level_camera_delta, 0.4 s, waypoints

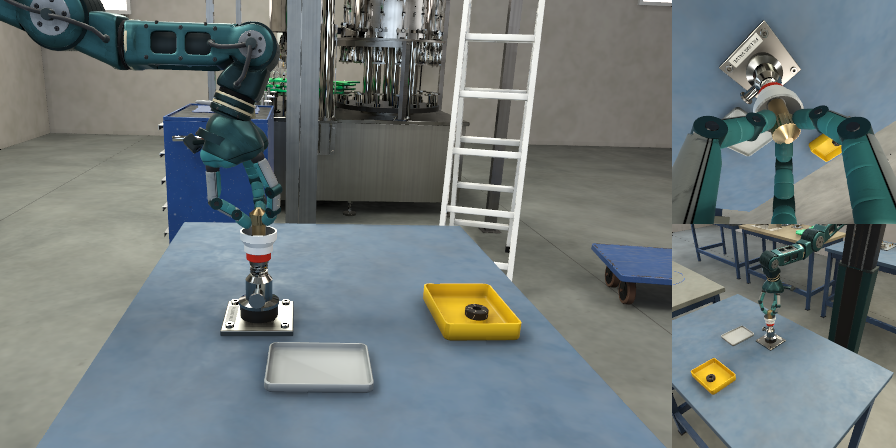R -112 241 844, 27 96 11, 87 -29 39, 21, tips 0 -18 151, 16 9 151, -17 10 151. Base. Camera 416, 1 28 96, 100 -3 0

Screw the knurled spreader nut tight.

R501498500503606499520t500538470i456475452m546474450 B500500500
